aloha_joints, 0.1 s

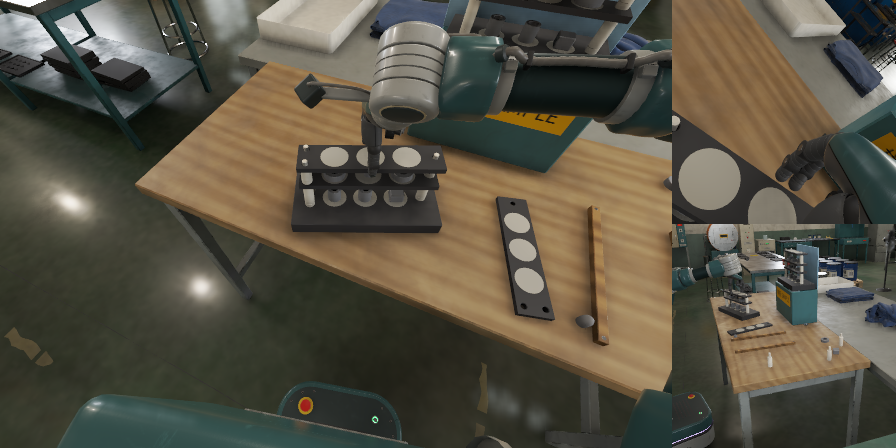R joints 106 32 -98 117 65 -78 82, 508 13 154, 1 -1 -100, 99 14 1, 63, tips 15 8 125, 24 85 126, 7 86 125, -10 43 56, -22 42 51. Torso joints 616. Base. Camera 123 10 504, 54 9 -84, 17 -99 0
[1.855, 0.553, -1.714, 2.047, 1.136, -1.353, 1.425, 0.65, 0.015, 0.008, 0.125, 0.024, 0.085, 0.126, 0.007, 0.086, 0.125, -0.010, 0.043, 0.056, -0.022, 0.042, 0.051, 0.616, 0.000, 0.000, 0.000]

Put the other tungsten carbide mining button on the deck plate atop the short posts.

[1.910, 0.618, -1.703, 2.091, 1.194, -1.359, 1.393, 0.77, 0.015, 0.003, 0.125, 0.024, 0.092, 0.126, 0.007, 0.092, 0.125, -0.010, 0.042, 0.060, -0.022, 0.041, 0.055, 0.615, 0.000, 0.000, 0.000]
